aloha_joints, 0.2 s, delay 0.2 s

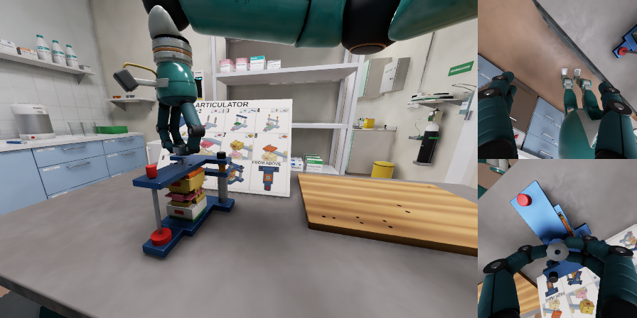R joints 100 41 -68 86 -86 95 -134, 502 -60 143, 1 0 -100, 94 35 0, 21, tips 0 -21 129, 12 18 130, -12 17 130. L joints 104 78 -66 115 -69 98 -27, 398 228 232, 0 0 -100, 0 -100 0, 126, tips 0 75 145, 12 -74 147, -12 -74 147. Torso joints 467. Base. Head -24 14. Camera 193 -38 207, 88 -39 -25, -41 -91 0
[1.815, 1.365, -1.157, 2.010, -1.204, 1.706, -0.473, 1.00, 0.000, 0.075, 0.145, 0.012, -0.074, 0.147, -0.012, -0.074, 0.147, 1.742, 0.721, -1.195, 1.506, -1.508, 1.661, -2.335, 0.17, 0.000, -0.021, 0.129, 0.012, 0.018, 0.130, -0.012, 0.017, 0.130, 0.467, 0.000, 0.000, 0.000, -0.419, 0.250]

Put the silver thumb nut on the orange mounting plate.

[1.815, 1.364, -1.157, 2.010, -1.204, 1.706, -0.473, 1.00, 0.000, 0.075, 0.145, 0.012, -0.074, 0.147, -0.012, -0.074, 0.147, 1.733, 0.722, -1.196, 1.505, -1.507, 1.656, -2.340, 0.05, 0.000, -0.015, 0.127, 0.012, 0.014, 0.129, -0.012, 0.012, 0.128, 0.467, 0.000, 0.000, 0.000, -0.420, 0.250]
